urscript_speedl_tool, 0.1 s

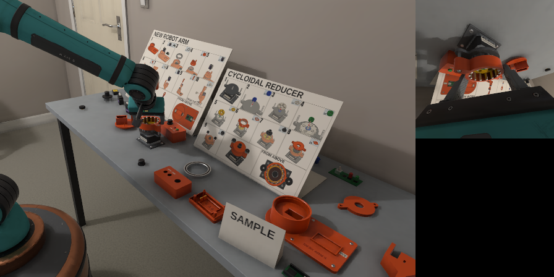R -182 422 950, -3 79 61, -100 0 -6, 77. Camera 508, 2 45 89, 100 -5 0

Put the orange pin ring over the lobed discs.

speedl(in_tool([0.021, 0.003, 0.024, 0.00, 0.00, 0.00]), a=5)
rq_move(99)
